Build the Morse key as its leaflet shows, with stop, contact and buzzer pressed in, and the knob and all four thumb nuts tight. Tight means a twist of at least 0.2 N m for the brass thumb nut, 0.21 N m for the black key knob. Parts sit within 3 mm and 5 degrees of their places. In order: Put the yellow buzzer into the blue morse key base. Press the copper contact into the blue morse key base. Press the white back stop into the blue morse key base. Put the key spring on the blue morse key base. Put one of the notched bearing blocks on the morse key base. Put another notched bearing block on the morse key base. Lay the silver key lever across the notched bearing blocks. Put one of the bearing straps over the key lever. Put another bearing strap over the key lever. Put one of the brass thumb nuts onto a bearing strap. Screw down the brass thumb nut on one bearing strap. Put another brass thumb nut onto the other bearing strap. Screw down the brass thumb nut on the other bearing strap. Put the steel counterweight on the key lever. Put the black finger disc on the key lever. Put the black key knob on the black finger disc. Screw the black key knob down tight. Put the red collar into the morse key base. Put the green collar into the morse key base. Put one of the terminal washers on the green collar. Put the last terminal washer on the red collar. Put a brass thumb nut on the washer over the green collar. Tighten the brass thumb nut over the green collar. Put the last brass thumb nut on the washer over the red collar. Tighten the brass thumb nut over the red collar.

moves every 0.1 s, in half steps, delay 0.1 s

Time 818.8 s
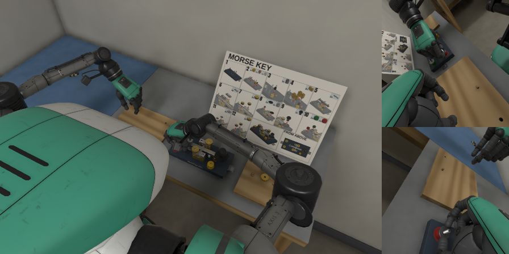C550 R488708398500600500424500565010t518529607i518563608m506545565r490542558l478542552e558640319 L445691430500600500414500550015t515475624i515432626m506457574r490460566l479461559e375635381

Rt499495499i499507500m500499505r500500503l500498504
Ri499505500m500499507r500499504l500500503
Rm500500506r500500503l500500503
Rm500500504r500500502l500500502
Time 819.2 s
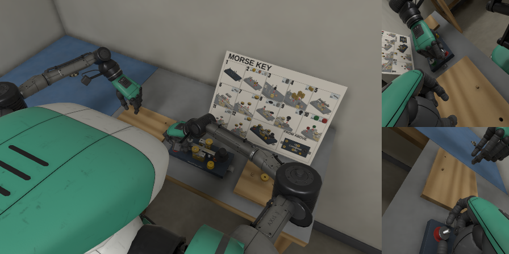C550 R488708398500600500424500565018t517524606i517570608m506544572r490541562l478541556e558640319 L445691430500600500414500550015t515475624i515432626m506457574r490460566l479461559e375635381

Rr500500502
Rr500500502l500500502
R500496500m500500501r500500502
R500492500
R500486500r500499502l501499501
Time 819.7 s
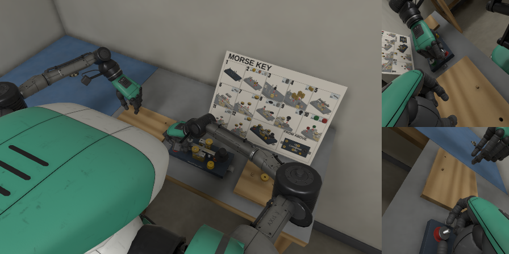C550 R488708398500600500424500565018t517524606i517570608m506544574r490542565l478540558e558640319 L445691430500600500414500550015t515475624i515432626m506457574r490460566l479461559e375635381

R500478500
R500468500r500499501
R500458500
R502450499
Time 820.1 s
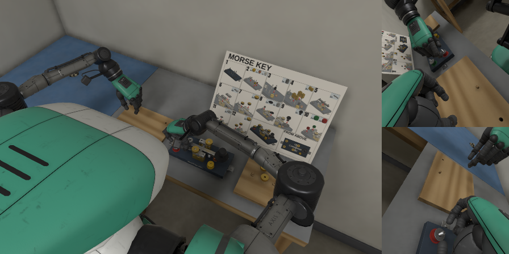C550 R488702398500600500424500565018t517524606i517570608m506544574r490540566l479539559e559637319 L445691430500600500414500550015t515475624i515432626m506457574r490460566l479461559e375635381

R504442498500498500500
R521444493
R548456484e529476469
R572474479500498500500
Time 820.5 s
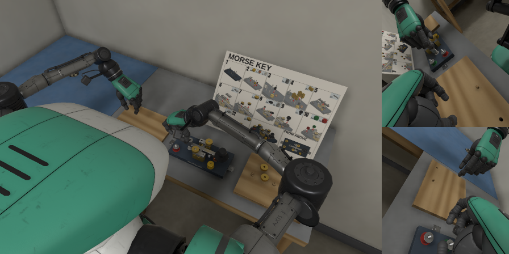C550 R492691397500600500423500564018t517524606i517570608m506544574r490540566l479539559e563632315 L445691430500600500414500550015t515475624i515432626m506457574r490460566l479461559e375635381

R579488475
R581498474
R579498475
R582498476497498499500e529500451
